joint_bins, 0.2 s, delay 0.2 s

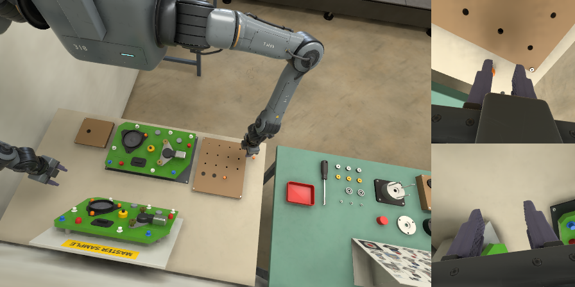R joints 56 52 -97 99 -58 -24 49, 370 -285 152, 0 0 -100, -99 15 0, 54. L joints -51 69 -15 98 -23 -20 4, 87 501 71, 0 0 -100, -95 -30 0, 29. Torso joints 730. Base. Camera 540 354 1135, -40 -1 -92, -15 99 5

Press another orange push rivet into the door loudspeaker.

128 128 128 128 128 128 128 146 140 119 122 114 125 132 117 79 128 128 128 128
